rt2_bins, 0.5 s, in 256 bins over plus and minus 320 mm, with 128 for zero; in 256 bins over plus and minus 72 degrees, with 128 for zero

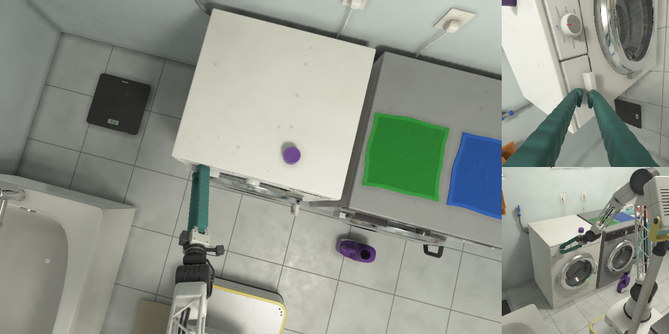R 790 238 804, 73 23 -64, -68 30 -67, 15. Camera 729 49 2171, 10 2 -99, 25 -97 1

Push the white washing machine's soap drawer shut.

0 120 127 133 126 128 130 235
